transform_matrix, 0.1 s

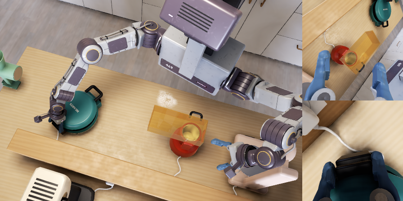R 527 -421 91, 34 -7 -94, -19 -98 0, 60. L 368 245 471, 11 -58 -81, -61 -68 40, 72. Base. Camera 676 115 1322, -38 -17 -91, -53 85 6
right matrix: 0.921 -0.189 0.340 0.527 -0.177 -0.982 -0.066 -0.421 0.347 0.001 -0.938 0.091; gripper: 0.060
left matrix: 0.781 -0.615 0.111 0.368 -0.452 -0.679 -0.578 0.245 0.431 0.401 -0.809 0.471; gripper: 0.072
base: 0.000 0.000 0.000

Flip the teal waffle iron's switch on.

right matrix: 0.933 -0.129 0.337 0.507 -0.119 -0.992 -0.049 -0.406 0.340 0.006 -0.940 0.091; gripper: 0.052
left matrix: 0.782 -0.614 0.111 0.366 -0.452 -0.680 -0.577 0.245 0.430 0.401 -0.809 0.471
